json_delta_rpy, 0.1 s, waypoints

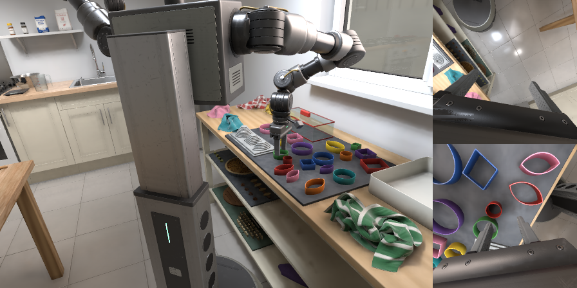R 320 -262 79, 0 0 -100, -97 25 0, 52. L 380 507 499, 0 0 -100, 0 100 0, 110. Base. Camera -730 -452 589, 83 38 -40, 39 -92 -8

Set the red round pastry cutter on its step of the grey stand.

{"right": {"position": {"x": 11.5, "y": -19.6, "z": -6.7}, "rotation": {"roll": 0.2, "pitch": -0.5, "yaw": -8.5}}, "left": {"position": {"x": -0.8, "y": -0.1, "z": 0.3}}, "base": {"forward": 0.7, "left": 0.0, "turn_left": 0.1}}
